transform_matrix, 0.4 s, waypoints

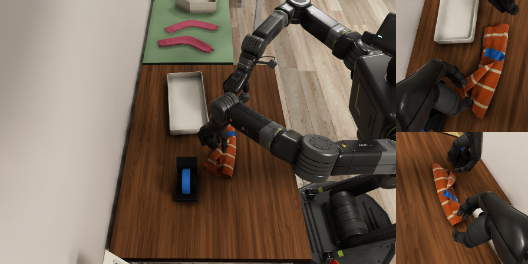R 494 -166 93, -9 11 -99, 77 64 0, 30, tips 15 24 124, 24 69 125, 6 69 126, -10 40 66, -22 39 59. L 583 25 82, -24 26 -94, -62 70 35, 26, tips 15 -27 124, 24 -67 125, 6 -68 126, -10 -40 66, -21 -39 59. Base. Camera 683 863 1078, -2 -68 -74, -100 5 -1
right matrix: -0.634 0.768 -0.093 0.494 0.760 0.641 0.108 -0.166 0.143 -0.002 -0.990 0.093; gripper: 0.030; thumb: 0.015 0.024 0.124; index: 0.024 0.069 0.125; middle: 0.006 0.069 0.126; ring: -0.010 0.040 0.066; little: -0.022 0.039 0.059
left matrix: -0.745 -0.624 -0.236 0.583 -0.667 0.698 0.260 0.025 0.003 0.352 -0.936 0.082; gripper: 0.026; thumb: 0.015 -0.027 0.124; index: 0.024 -0.067 0.125; middle: 0.006 -0.068 0.126; ring: -0.010 -0.040 0.066; little: -0.021 -0.039 0.059
base: 0.000 0.000 0.000

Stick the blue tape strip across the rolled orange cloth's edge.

right matrix: -0.634 0.768 -0.093 0.493 0.760 0.641 0.109 -0.167 0.143 -0.002 -0.990 0.093; thumb: 0.015 0.025 0.124; middle: 0.006 0.070 0.125; ring: -0.010 0.040 0.067; little: -0.022 0.040 0.059
left matrix: -0.764 -0.584 -0.274 0.603 -0.645 0.692 0.323 -0.002 0.001 0.424 -0.906 0.066; thumb: 0.015 -0.026 0.124; middle: 0.006 -0.067 0.126; ring: -0.010 -0.040 0.067
